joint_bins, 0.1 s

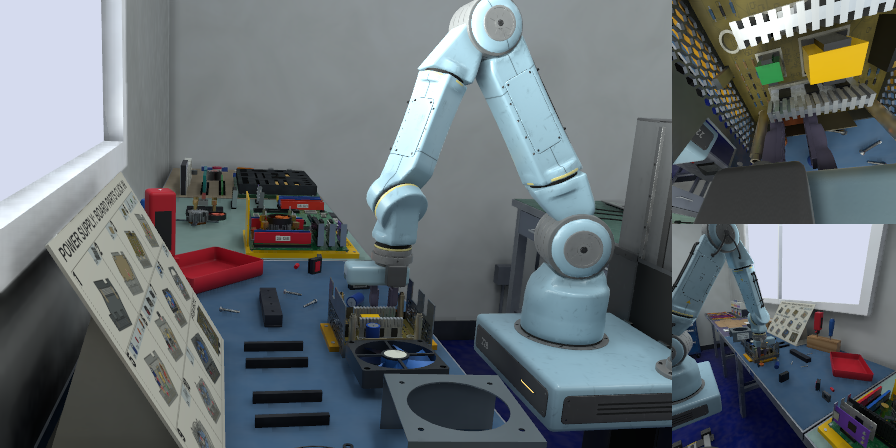R joints 12 24 19 137 -27 25 -70, 401 25 27, 1 0 -100, 100 -1 1, 19. Torso joints 458. Base. Camera 693 1067 411, -18 -96 -21, -98 17 6

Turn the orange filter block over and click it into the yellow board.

127 127 127 128 128 128 128 119 128 128 128 128
